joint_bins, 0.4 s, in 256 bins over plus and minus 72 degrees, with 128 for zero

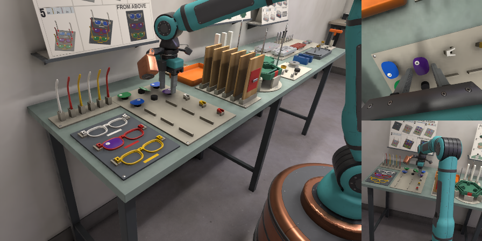R joints 18 14 101 0 66 -67, 729 -222 795, 0 0 -100, -75 66 0, 49. Camera 668 658 1173, 0 -86 -51, -100 -4 6

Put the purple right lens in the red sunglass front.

128 128 128 128 128 128 113
